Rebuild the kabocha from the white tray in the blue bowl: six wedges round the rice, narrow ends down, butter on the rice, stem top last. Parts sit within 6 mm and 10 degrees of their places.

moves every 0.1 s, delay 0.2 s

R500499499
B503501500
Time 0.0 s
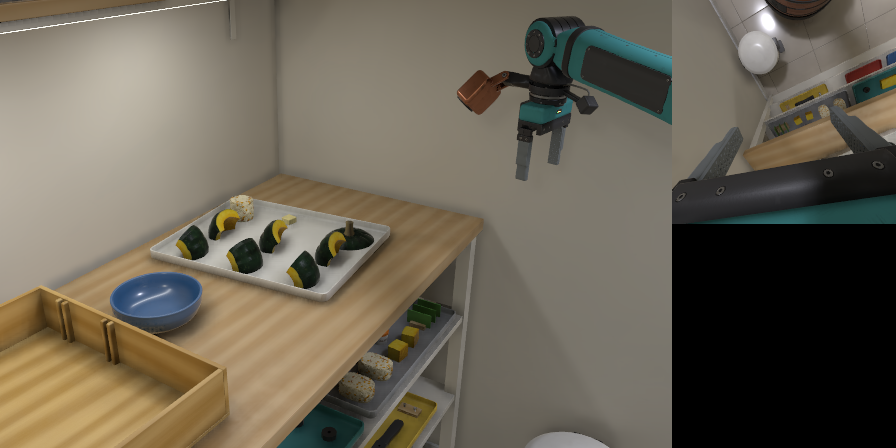C525 R594609545500600500431500428110

B510505500
B520511500
B531516500
B540520500
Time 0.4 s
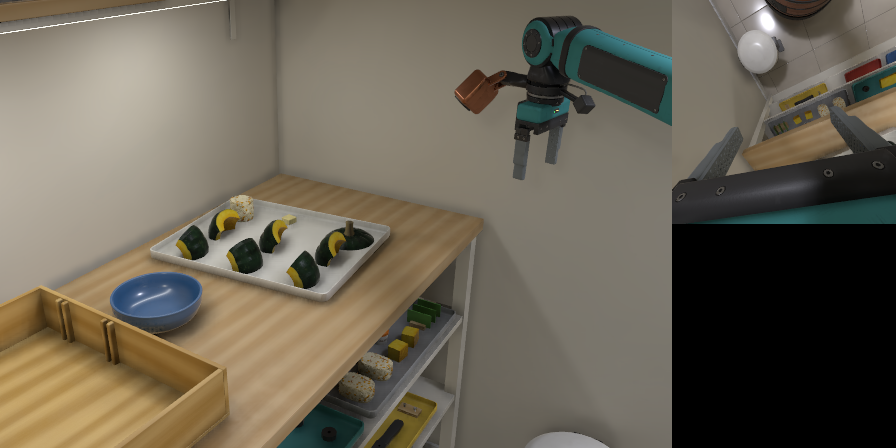C525 R591609546500600500431500428110

B548524500
B554528499
B559531499
B562532500
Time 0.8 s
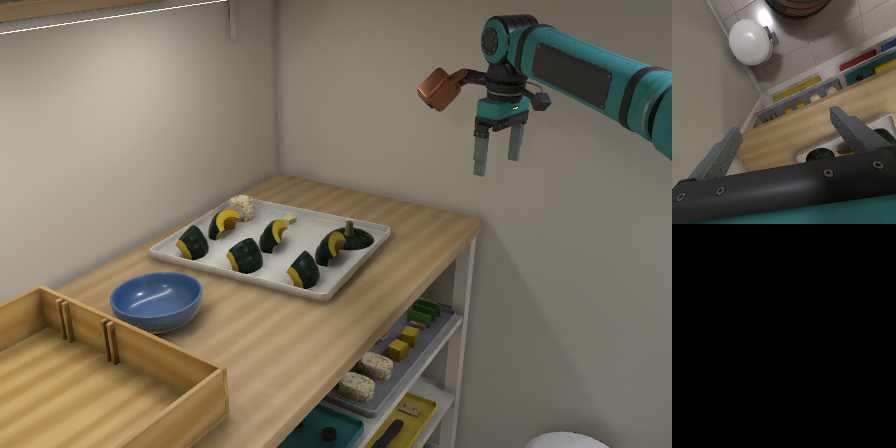C525 R573609552500600500431500428110

B563532500
R501498498 B562532500
B560531500
B555528500
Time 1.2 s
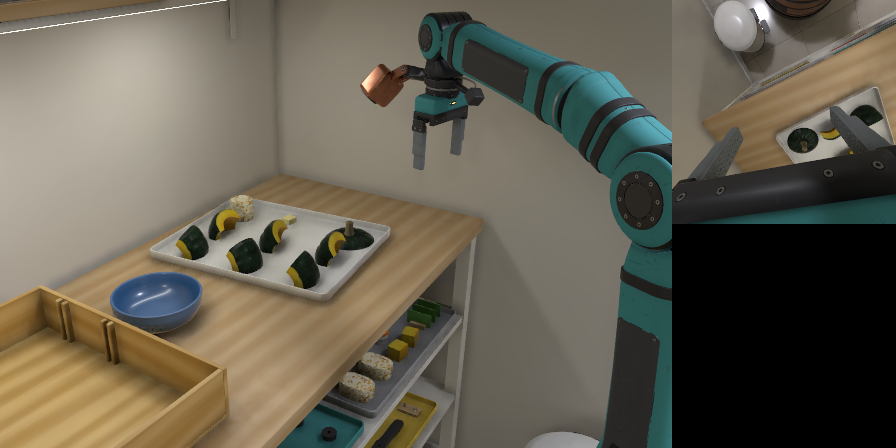C525 R546609560500600500431500428110

B549525500
B541521500
B533517500
B523511500
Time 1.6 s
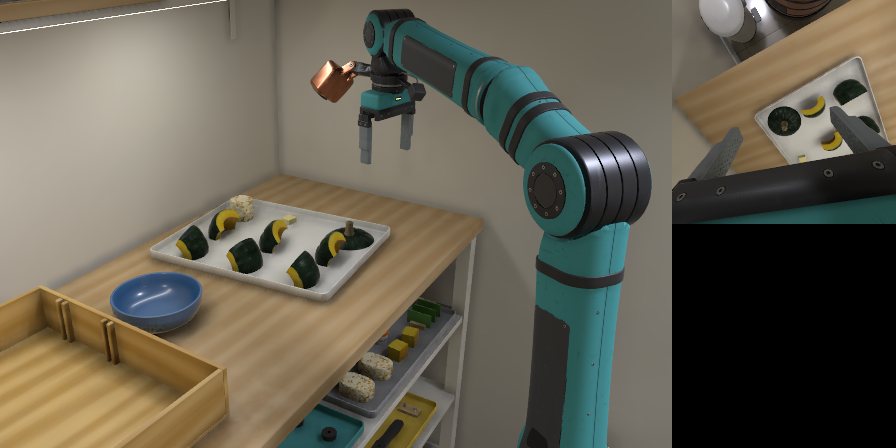C525 R522609567500600500431500428110

B512506500
hold
hold
hold
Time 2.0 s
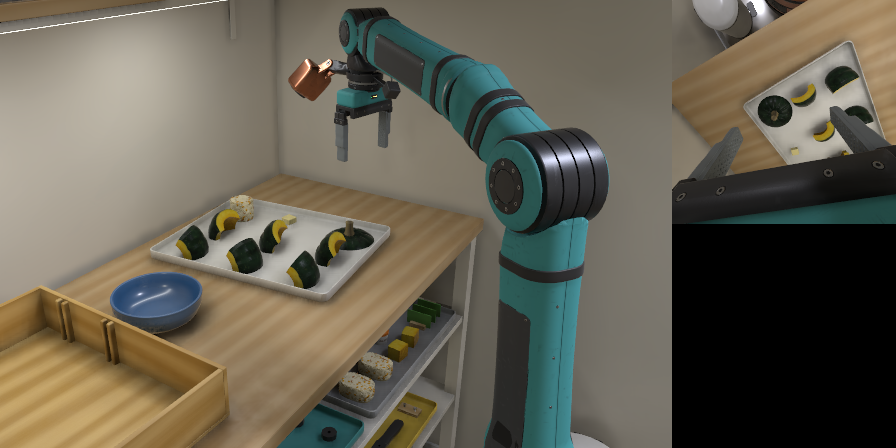C525 R513609569500600500431500428110

hold
hold
hold
R499499499500499500460
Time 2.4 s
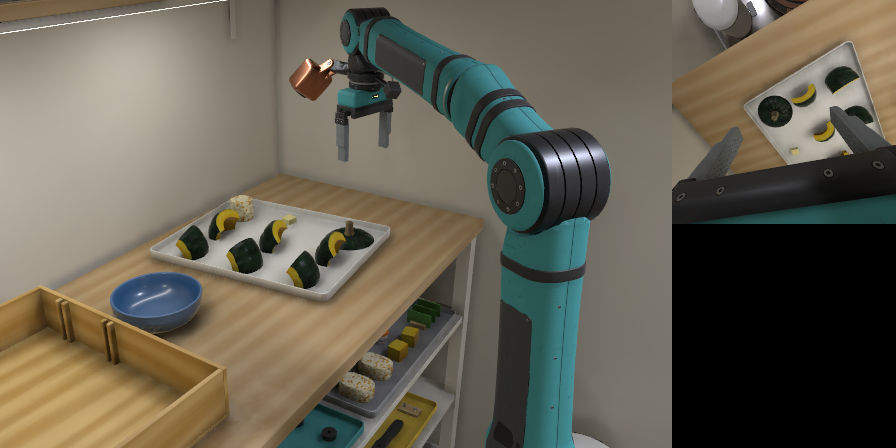C525 R514609569500600500431500428110

R494503504500496500460
R485507510500491500464
R471513521500483500500
R457518531500475500500
R446519539500469500500
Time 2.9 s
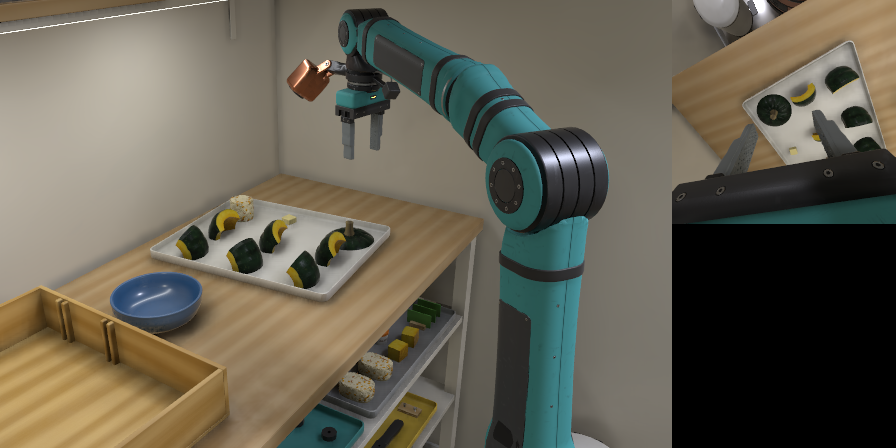C525 R512609571500600500433500425066

R440518544500467500500
R437516546500466500500
R436515547500466501500
R435515547500466501500
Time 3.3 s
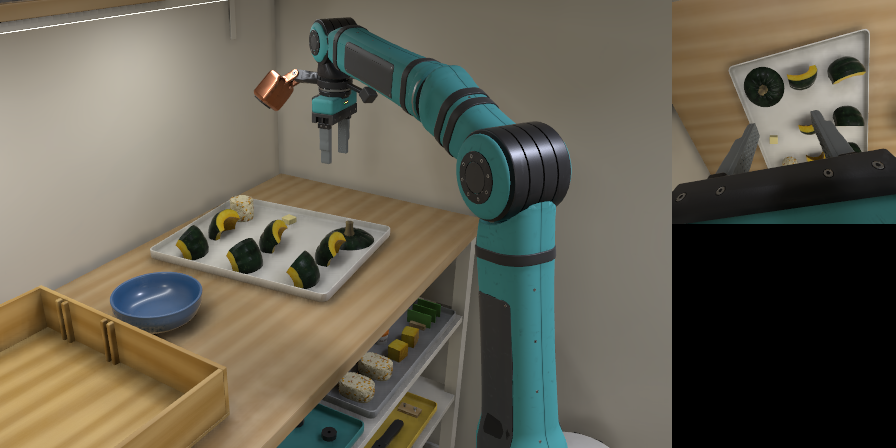C525 R497615582500600500459500409066

R435515547501466501500
R436517546501466500500
R437519546501466500500
R439523544500467500500
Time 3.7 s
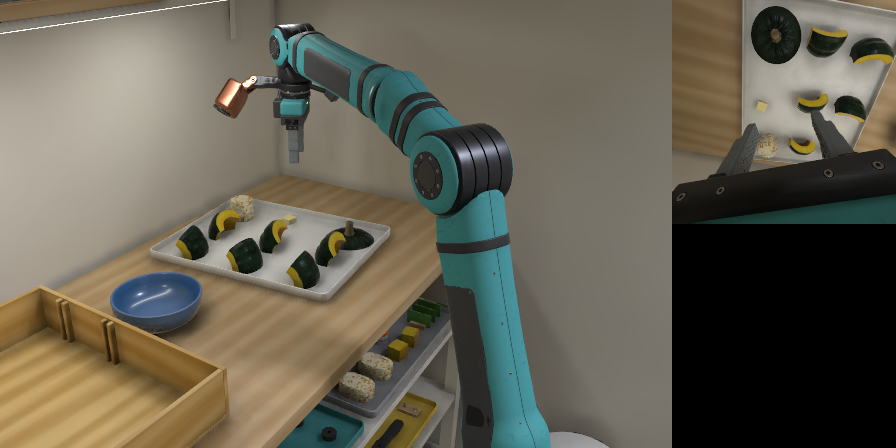C525 R476620598500600500497500400066

R442528542500468500500
R452533535500473500500
R464534526500479500500
R479529515500487501500
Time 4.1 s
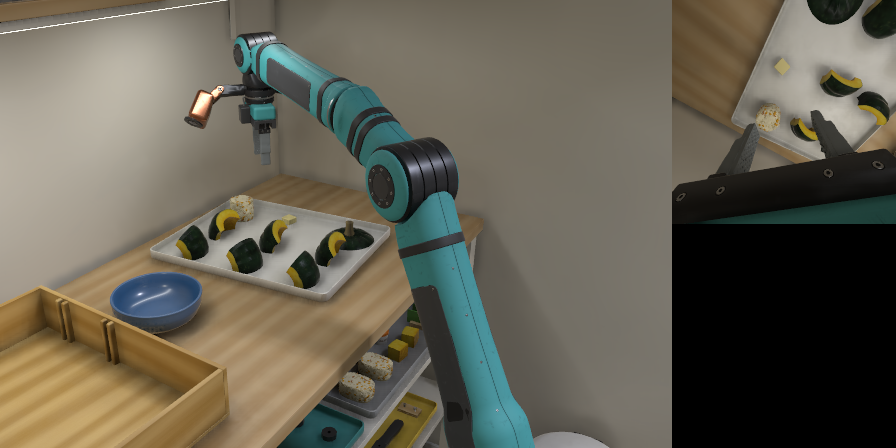C525 R456628613500600500534500406066

R490520506
R496511501
hold
hold
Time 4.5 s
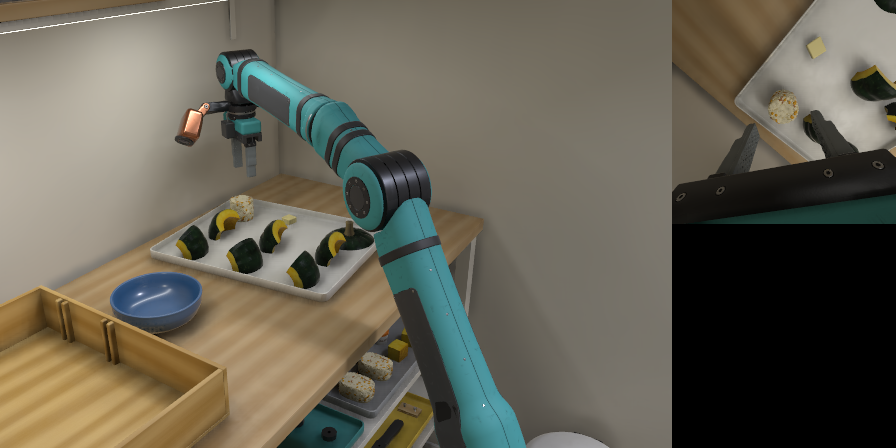C525 R447638620500600500551500414066

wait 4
R500498498
R500497497
hold
R500497498
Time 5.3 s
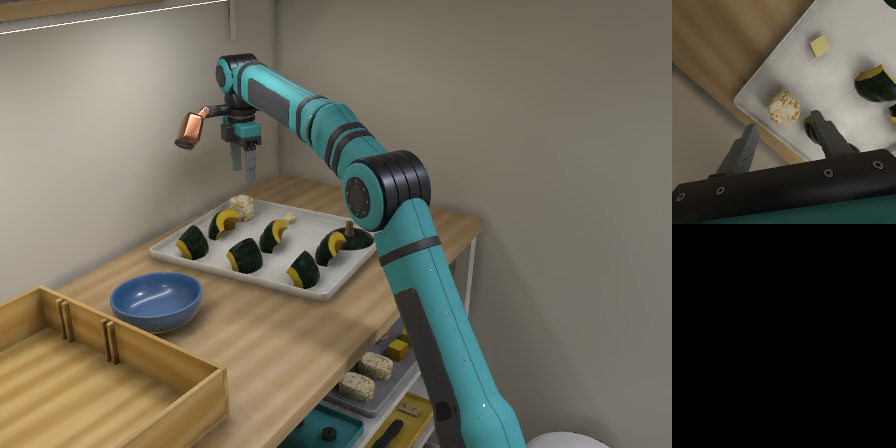C525 R447639621500600500551500414066

hold
hold
hold
R498505497
R496513497
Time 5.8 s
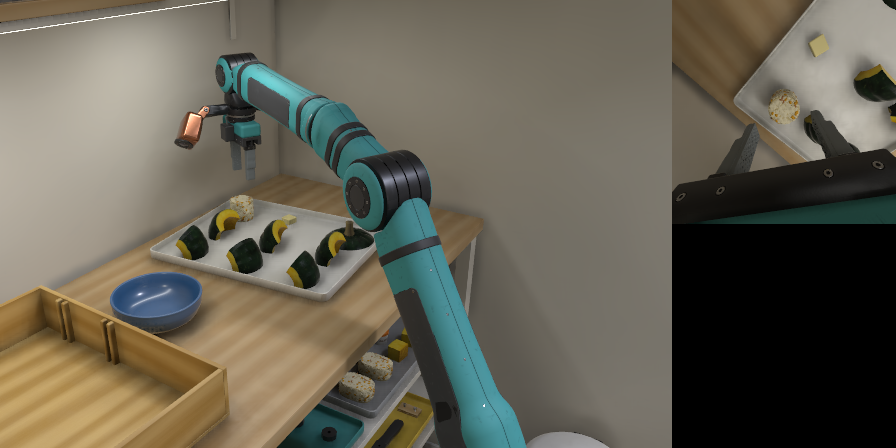C525 R447639620500600500551500414066

R495523496
R494528496501499499500
R496526496
R497519497
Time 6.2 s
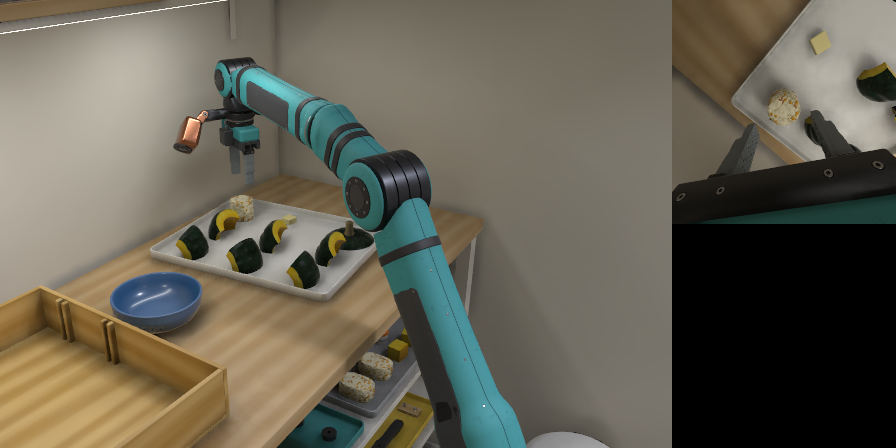C525 R446643620500600500551500414066

R499510498500500500500
R500504499
hold
hold
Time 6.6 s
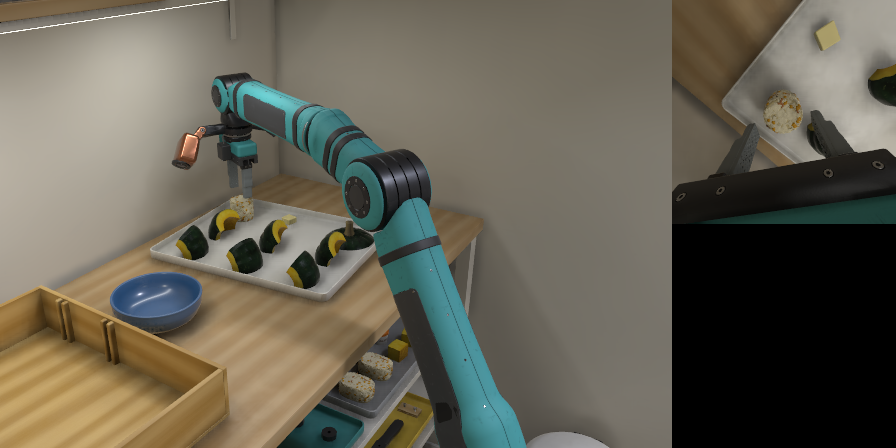C525 R444650619501600500552500415066

hold
R501506499
R501513499500500501500
R501520499
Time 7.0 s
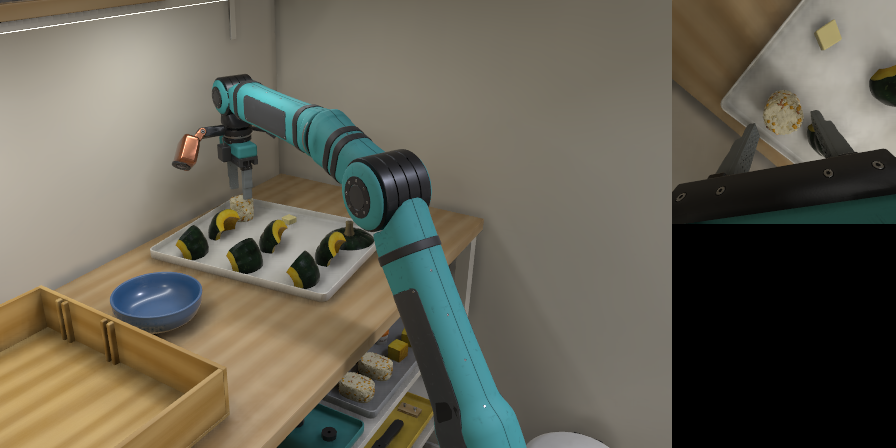C525 R444651619500600500552500415066

R500521499
R500517499
R500512499
R500506499
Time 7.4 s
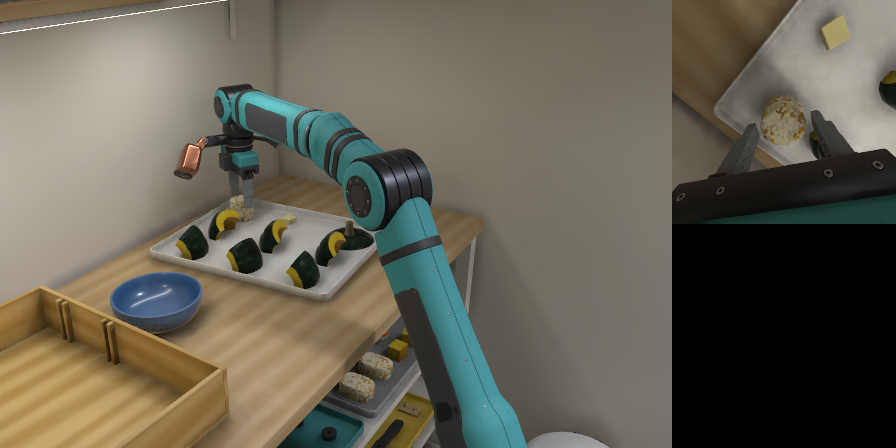C525 R445657620500600500552500415066

hold
hold
R500499498500500500497
R500499498500500500496
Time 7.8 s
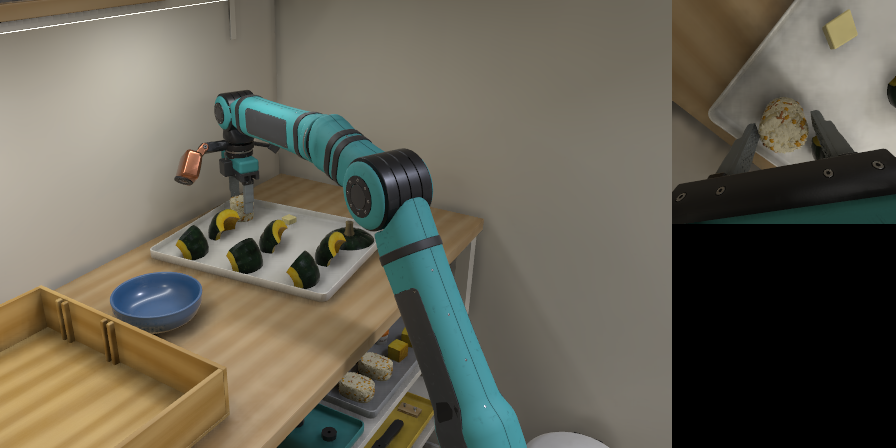C525 R445660620500600500552500415066

hold
R500499499500500500497
hold
R500499499500500500497
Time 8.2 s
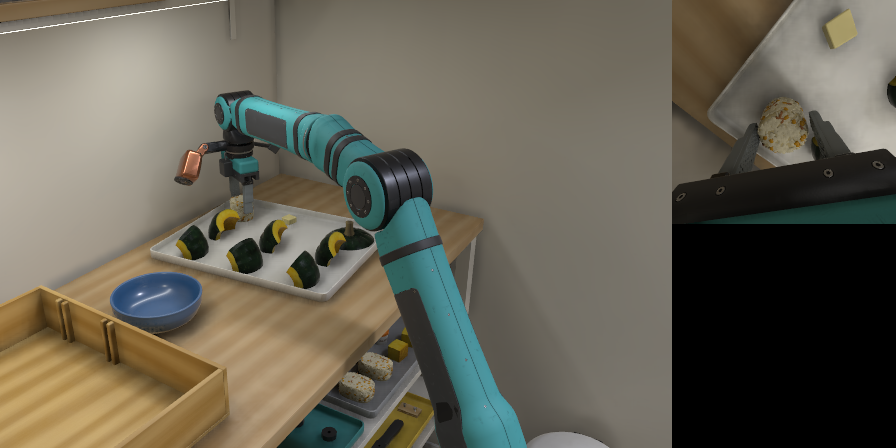C525 R445660620500600500552500415059

hold
R500498499501500500497
hold
hold
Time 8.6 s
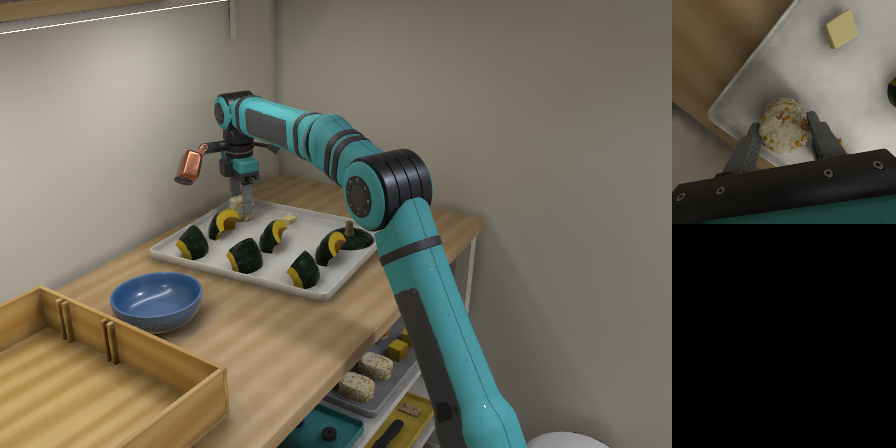C525 R445660620500600500552500415055

R500498498500500500500
R500499498500500500497
R500499498500500500496
hold
hold
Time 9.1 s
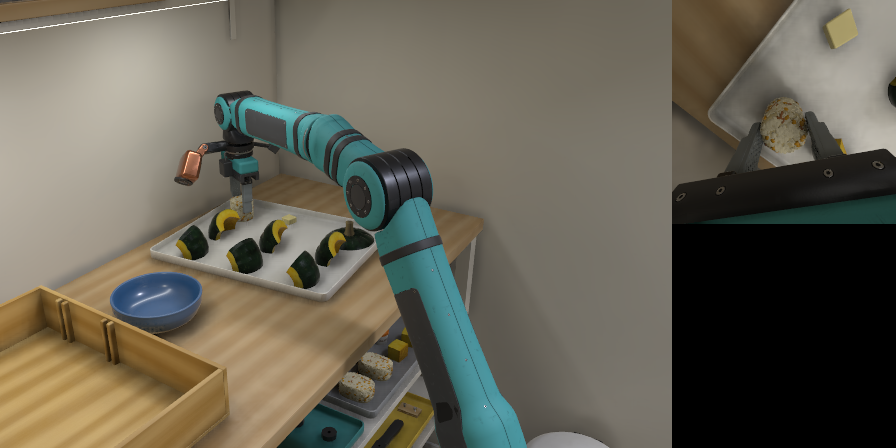C525 R445660620500600500552500415052

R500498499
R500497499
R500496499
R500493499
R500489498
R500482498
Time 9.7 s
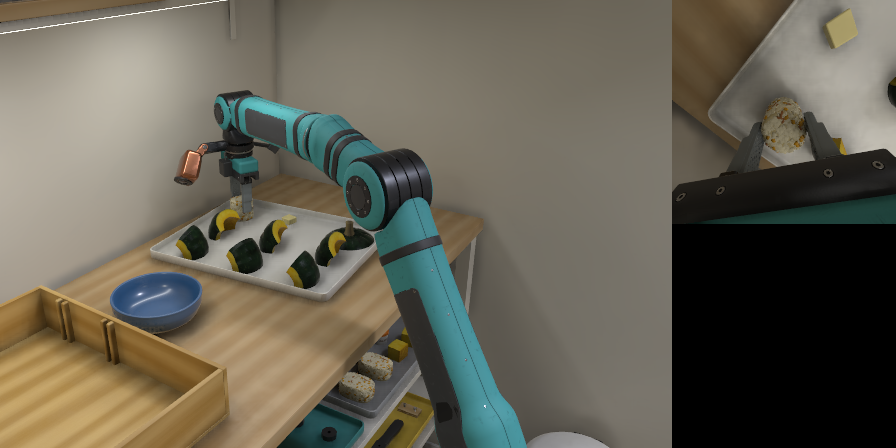C525 R444660620500600500552500415050

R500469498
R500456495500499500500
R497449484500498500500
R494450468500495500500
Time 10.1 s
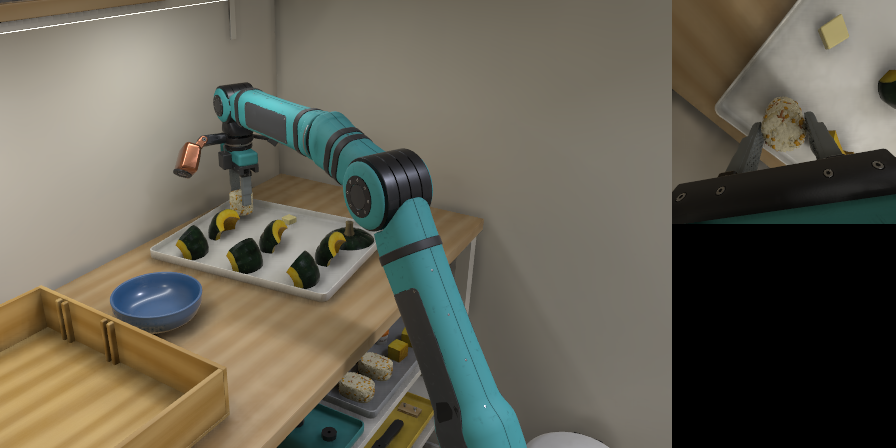C525 R444654620500600500552500415052

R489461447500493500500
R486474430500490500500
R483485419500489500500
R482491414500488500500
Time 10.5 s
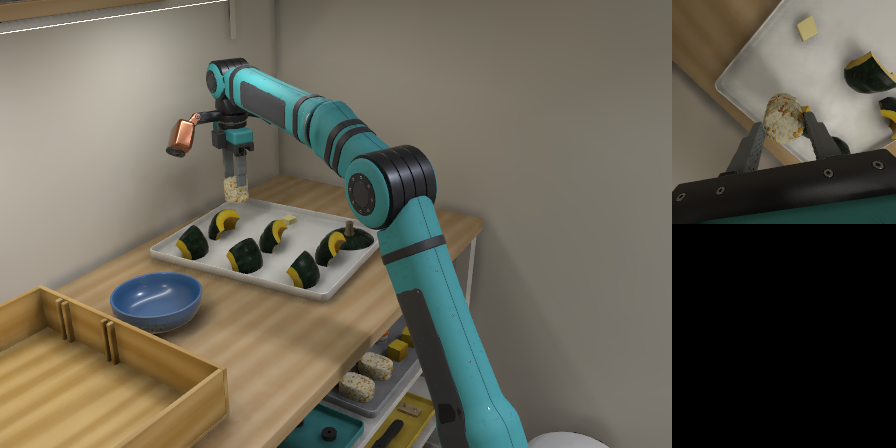C525 R442639609500600500557500418050

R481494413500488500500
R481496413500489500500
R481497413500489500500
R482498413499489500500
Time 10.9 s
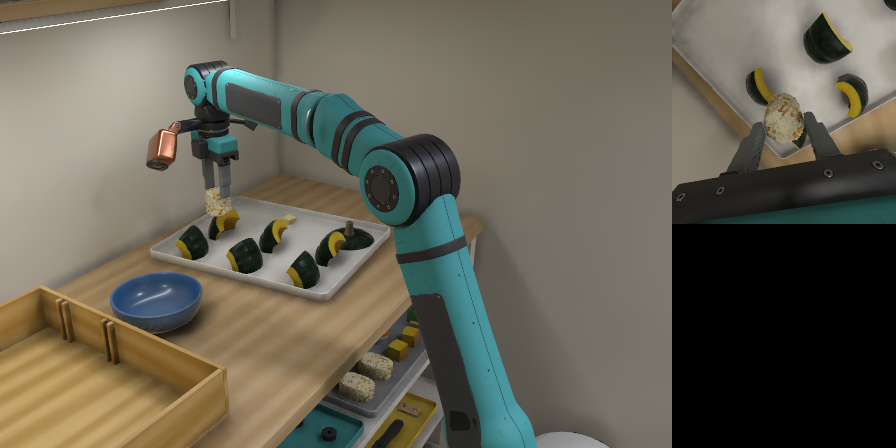C525 R436637582500600501567501426050

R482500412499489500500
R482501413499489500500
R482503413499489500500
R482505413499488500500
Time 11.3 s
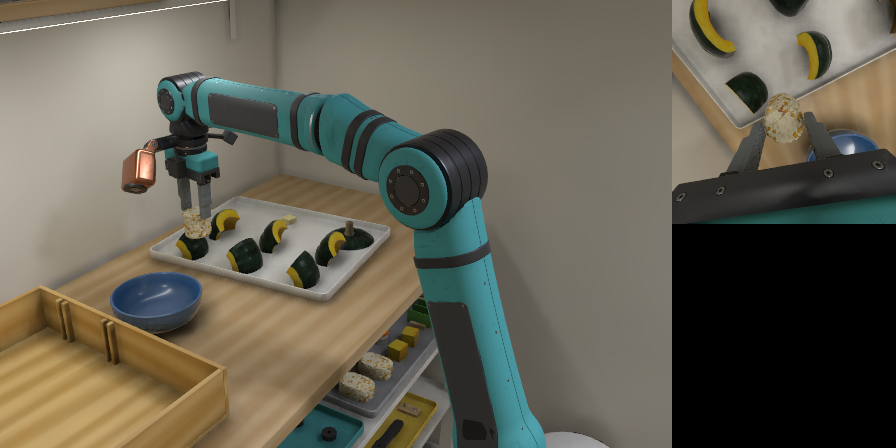C525 R430637554500600501576500435050

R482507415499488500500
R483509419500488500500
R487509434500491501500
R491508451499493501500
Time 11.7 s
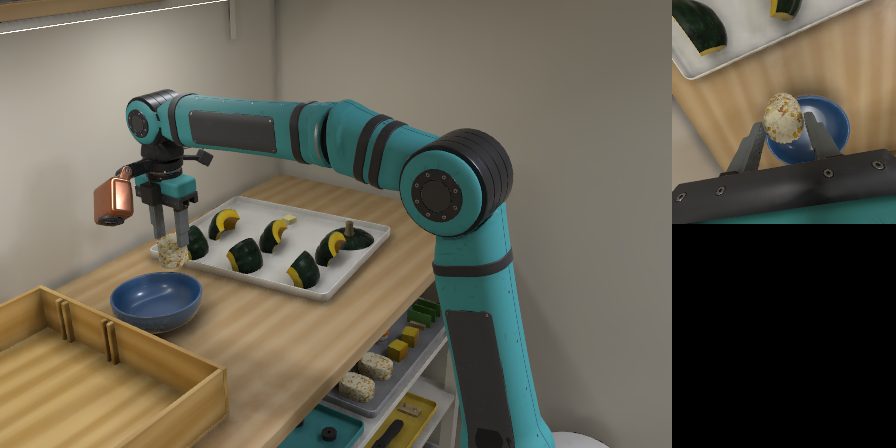C525 R424639527500600501584500445050

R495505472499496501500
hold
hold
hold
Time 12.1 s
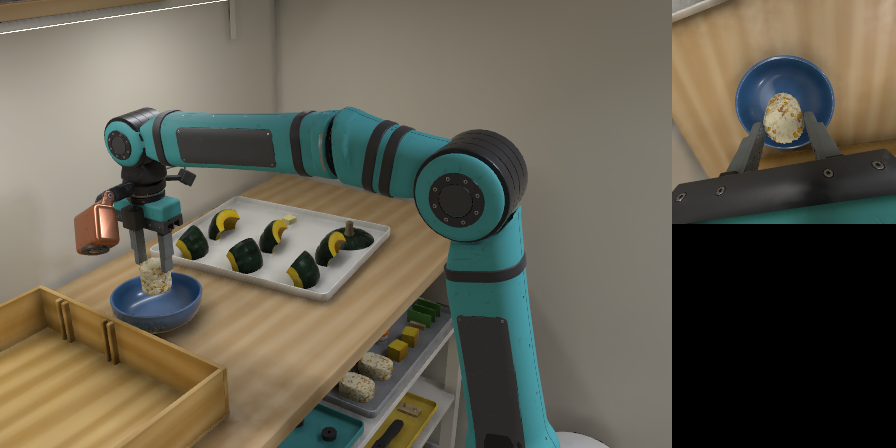C525 R420642511500600501588500452050

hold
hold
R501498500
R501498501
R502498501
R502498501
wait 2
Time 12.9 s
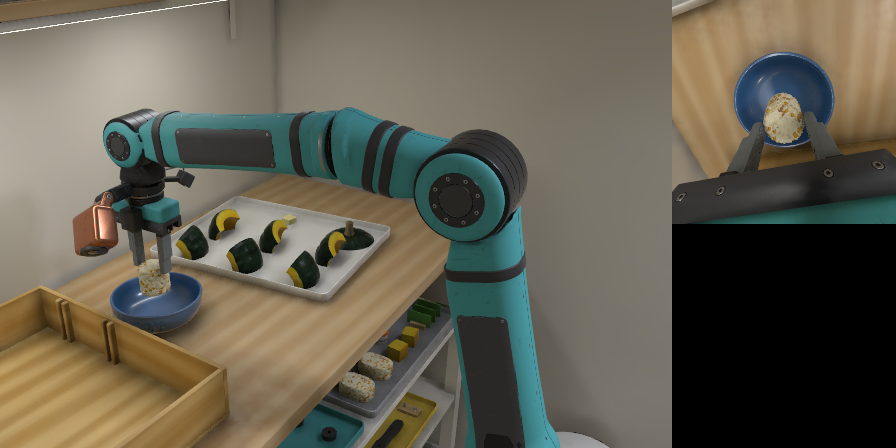C525 R420642511500600500588500452050

R501504500
R502511499
R502521499
R502527499
R501527500
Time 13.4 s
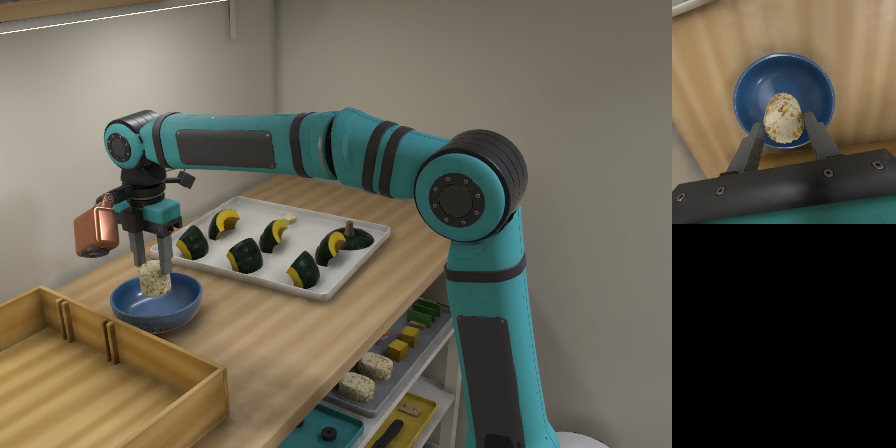C525 R420643511500600500588500452050

R501523500
R501515500
R501509500
hold
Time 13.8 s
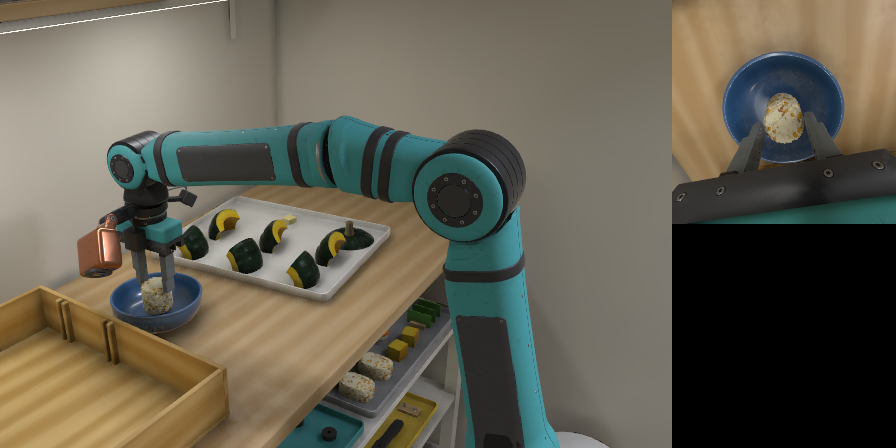C525 R420652511500600500588500452050

hold
hold
R501500500500500500516
hold
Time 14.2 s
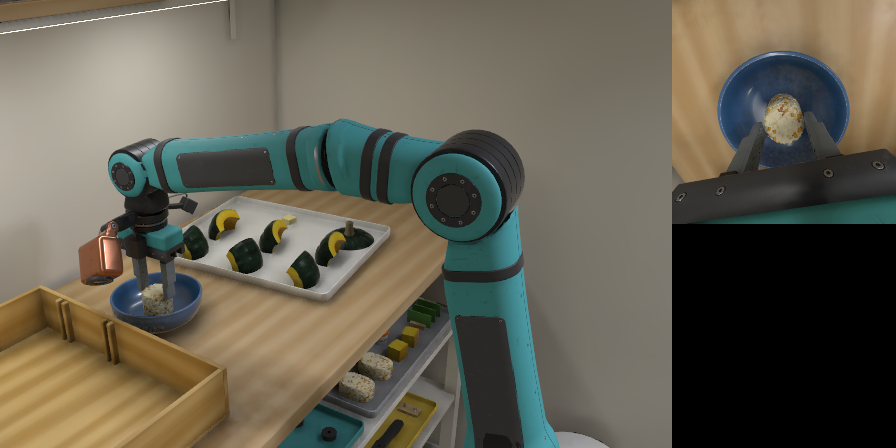C525 R420655511500600500588500452050

hold
hold
R501497500
R501493500
R501486500
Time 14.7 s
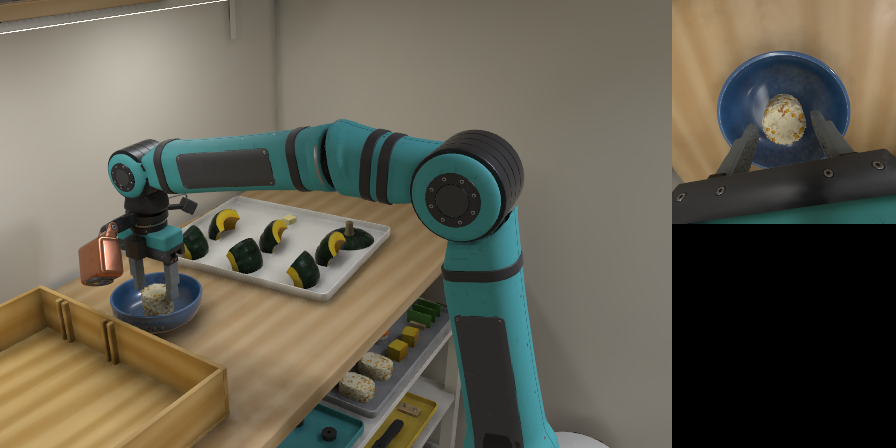C525 R420655511500600500588500452066

R501475502500500499500
R501468506501501498500
R500469520503502496500
R499477538505503493500
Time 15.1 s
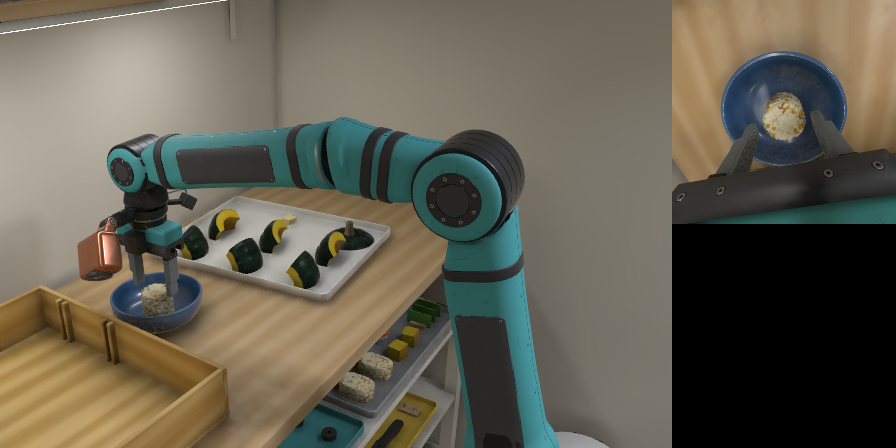C525 R420652511500600500588500452066

R498488558507505489500
R497497574509506485497
R497502582510508483500
R497504585511508483497
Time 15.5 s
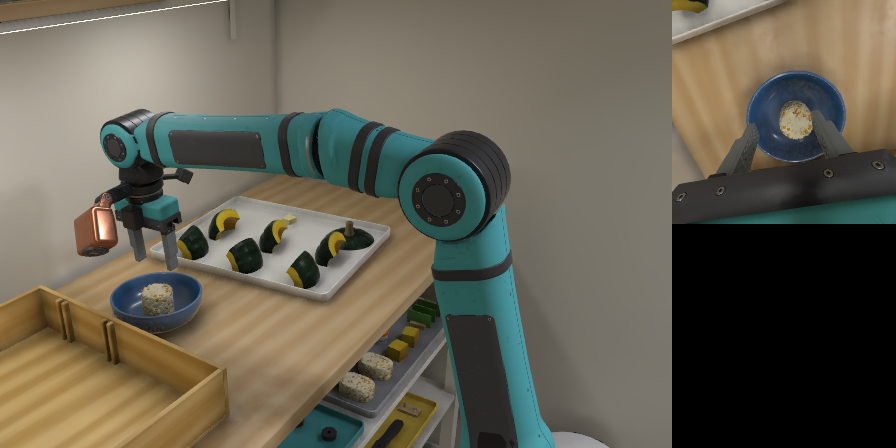C525 R420643521507600504586497449066

R497505584511509483500
R499508579511509484497
R502513566509508487500
R505518549507506490497
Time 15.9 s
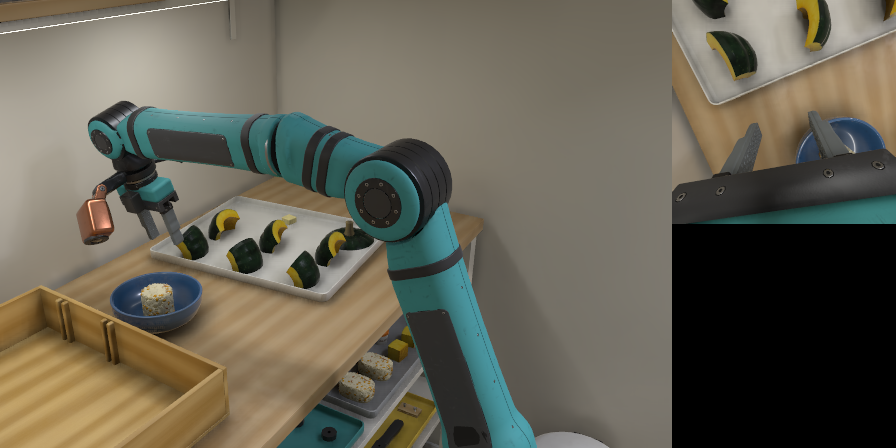C525 R418645547525596513580487441060

R507517530
R507514515503501497497
hold
R503503501501500500497
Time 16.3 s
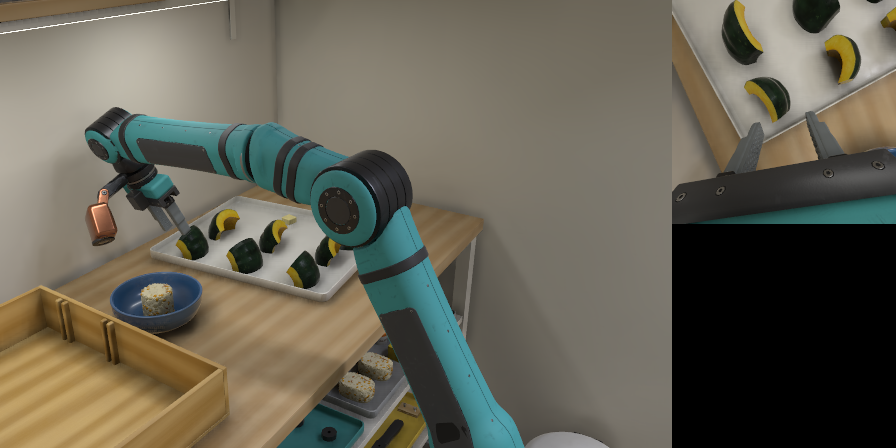C525 R419650565538591518573482434054

hold
R501499500500500500500
hold
hold
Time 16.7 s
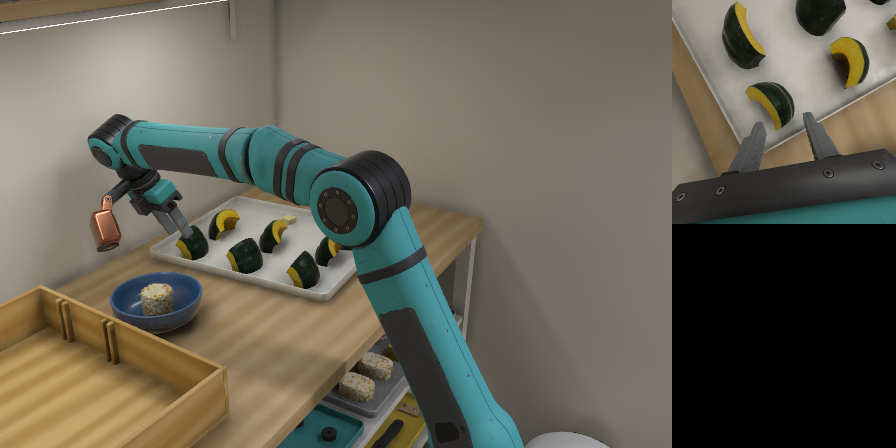C525 R420652567539590519573482434048

R505507502
R508516503
R511523505500501500500
R512525505
R511521505
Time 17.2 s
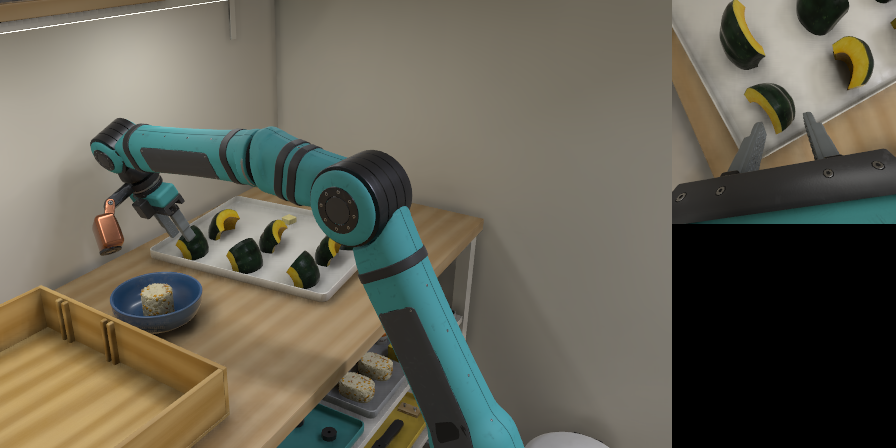C525 R421655567540590519573482434048

R509515503
R505508501
hold
hold
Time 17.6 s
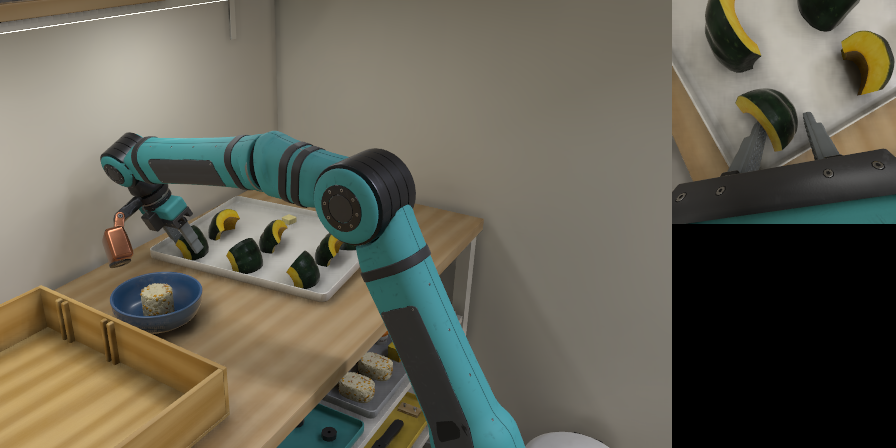C525 R424662569540590519572482433048

R501499500500500500460
R501499500500500500460
R501499500500500500460
R501500500500500500490
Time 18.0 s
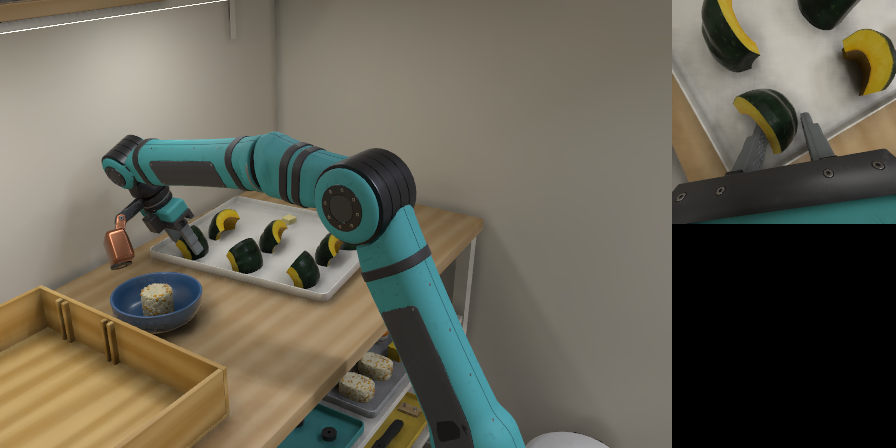C525 R425663569540590519572482433033

R501500500500500501490
R501500500500500501490
hold
hold
hold
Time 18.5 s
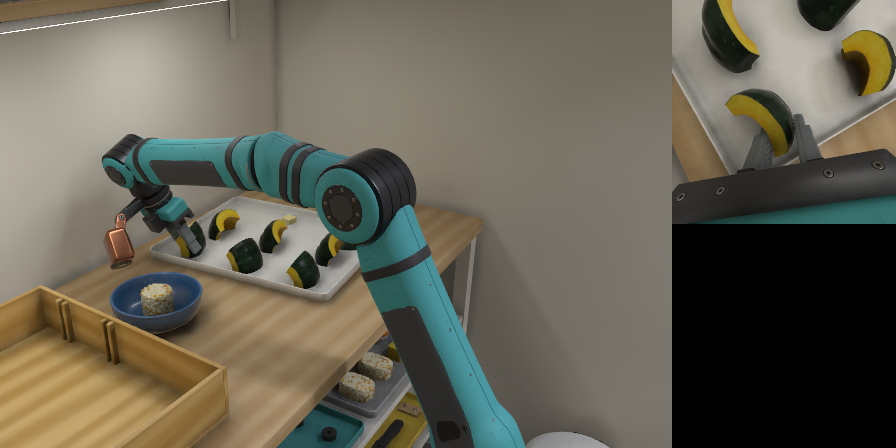C525 R425662569540590518572482433026

hold
R501499500500500500507
R501498500
R501496500
R501494500
R501490499500500501500
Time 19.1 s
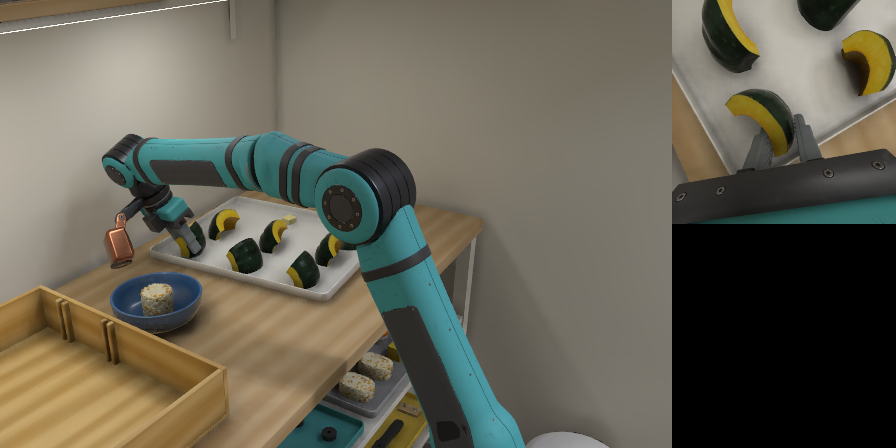C525 R425662569540590518572482433026

R501486499499501502500
R502480498495505507500
R503475497490509513500
R504474496484516520500
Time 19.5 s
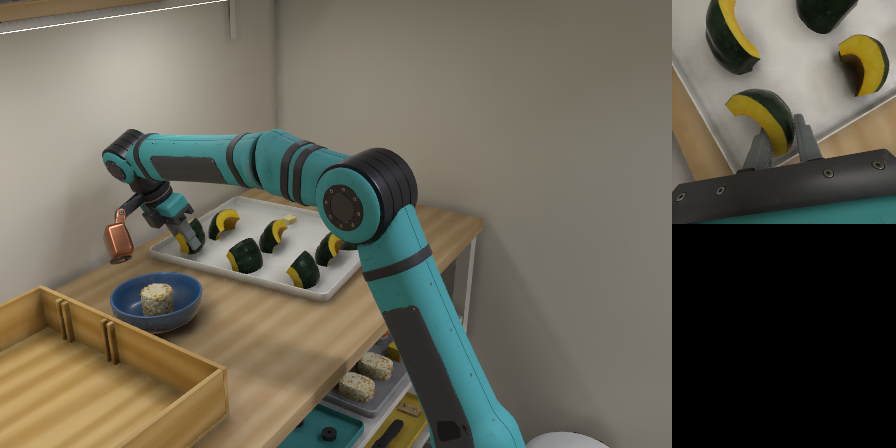C525 R425660569539591517572482433026

R505476496481521526500
R506481496478525529500
R506484496478527530500
R506487497478529530500
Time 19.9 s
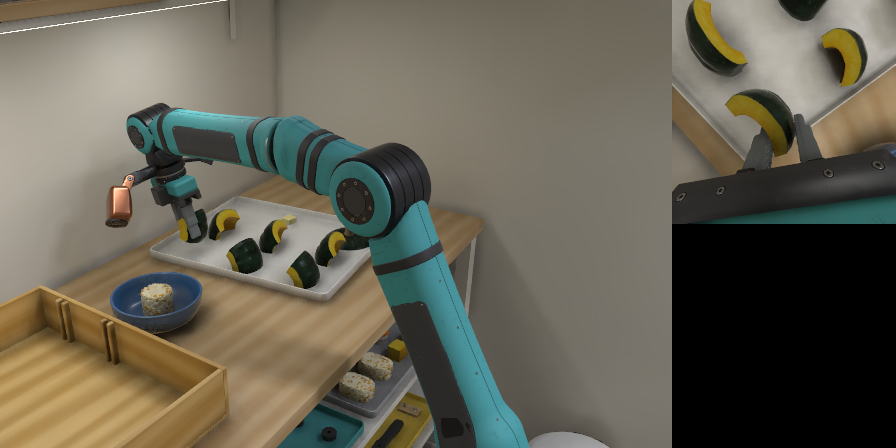C525 R425653568519598497563485424026

R504490498479530529500
R504492498479531529500
R504494499479532528500
R505496500479533527500
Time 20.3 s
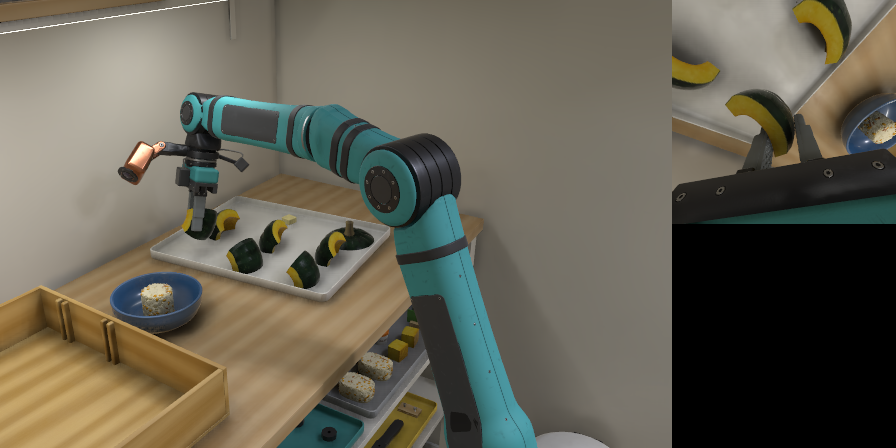C525 R427649567482594473541482411026

R505498502480533526500
R504501502481532524500
R504504503483529522500
R503508502487522516500
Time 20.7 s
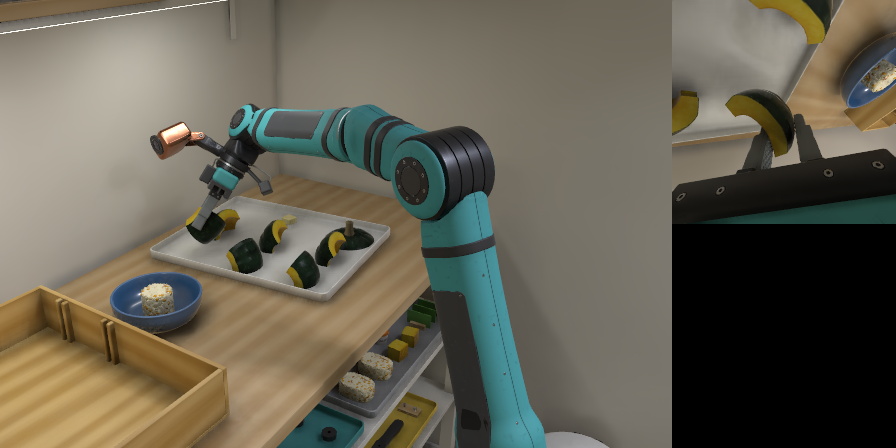C525 R428648567445576466515469406026

R503511502491515511500
R501510500
R501508499
hold
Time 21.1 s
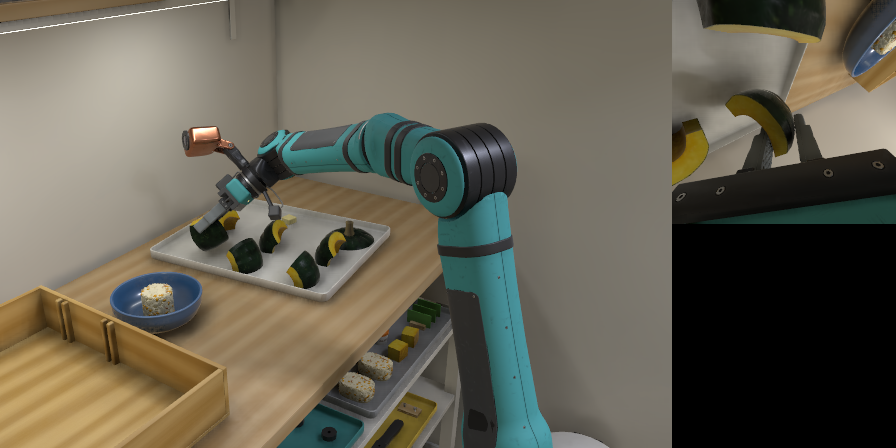C525 R429651568425560472500457410026

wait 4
R500499499
R500499498
hold
hold
hold
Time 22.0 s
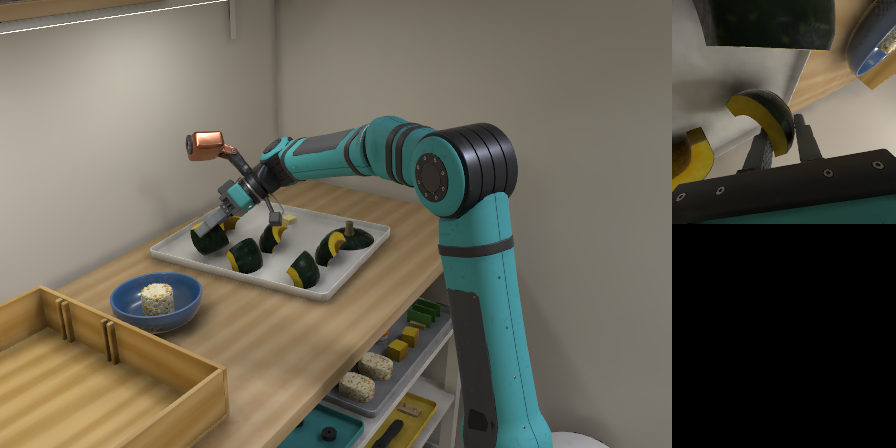C525 R429653568424559473499456410026

hold
R501500499499500500509
R503501500
R508502501
R513503502500500499500
R514504502500498495500
